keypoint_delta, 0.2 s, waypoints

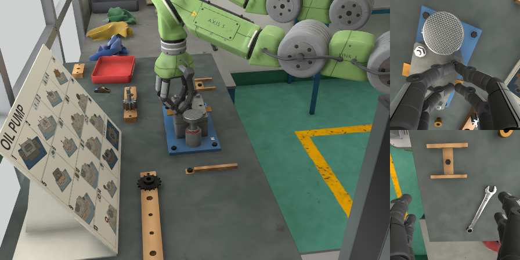R -18 495 1274, 0 100 0, -99 0 -13, 126, tips 18 -74 147, 18 74 146, -18 74 147, -18 -75 147. L -55 514 915, 0 100 0, -90 0 -44, 0, tips 18 7 146, 18 -8 147, -18 -7 147, -18 7 147. Base. Camera 606, -1 54 84, 100 2 0

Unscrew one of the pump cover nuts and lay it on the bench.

R500500500t500500499i500500500m500501500r500500500 L497503498503499496499499502t500488494i500520490m500518491r500481490 B500500500
